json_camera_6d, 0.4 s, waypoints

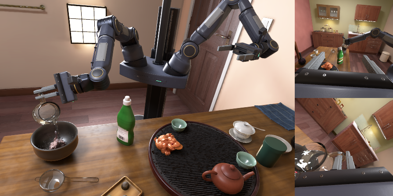R -394 -12 658, -95 27 -15, -27 -96 -3, 11. L 356 -196 782, -94 16 -32, -35 -51 78, 110. Camera 585, 10 -85 -51
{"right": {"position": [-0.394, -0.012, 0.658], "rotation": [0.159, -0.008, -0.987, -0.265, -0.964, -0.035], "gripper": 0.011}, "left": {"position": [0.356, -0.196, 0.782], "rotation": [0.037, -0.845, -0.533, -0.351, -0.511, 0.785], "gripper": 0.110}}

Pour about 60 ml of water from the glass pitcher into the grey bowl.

{"right": {"position": [-0.394, -0.013, 0.658], "rotation": [0.159, -0.013, -0.987, -0.268, -0.963, -0.030], "gripper": 0.000}, "left": {"position": [0.356, -0.197, 0.782], "rotation": [0.036, -0.846, -0.533, -0.350, -0.510, 0.786], "gripper": 0.110}}
